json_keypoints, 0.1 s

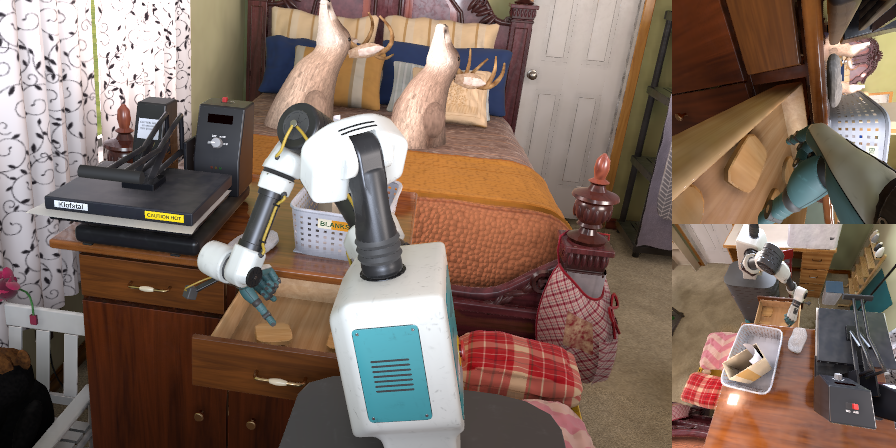R 341 -431 75, -61 -14 -78, 23 -97 0, 71, tips 15 -12 123, 15 103 125, 6 44 74, -10 40 66, -22 39 59. Camera 33 913 829, 12 -92 -36, -99 -16 7
{"arm": {"points": [414.4, -414.7, 168.7, 331.2, -387.0, 75.1, 351.8, -475.4, 74.7], "thumb": [15.0, -12.4, 123.0], "index": [15.2, 103.1, 124.6], "middle": [6.1, 43.7, 73.8], "ring": [-10.2, 40.5, 65.9], "little": [-21.8, 38.5, 59.3]}}

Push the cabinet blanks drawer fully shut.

{"arm": {"points": [416.6, -407.2, 175.9, 337.4, -383.7, 77.6, 361.5, -471.3, 79.4], "thumb": [14.9, -12.4, 123.1], "index": [15.1, 105.4, 123.6], "middle": [6.1, 43.7, 73.7], "ring": [-10.4, 40.6, 65.3], "little": [-21.3, 38.6, 58.8]}}
